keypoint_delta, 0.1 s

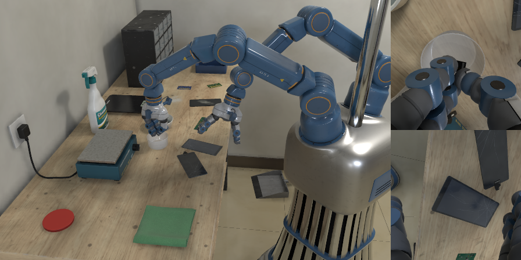R 66 707 1175, -36 91 -23, -93 -37 1, 115, tips 0 -72 116, 15 70 117, -16 70 118. L -168 714 1224, 0 100 0, 83 0 -57, 0, tips 0 9 114, 16 -7 119, -15 -4 118. Camera 784, -2 51 86, 100 3 0

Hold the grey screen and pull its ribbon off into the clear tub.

R500500500500500501500501500t500503500i500497500m500498499 L500503501500500498500500498t500496497i499504498m500502499
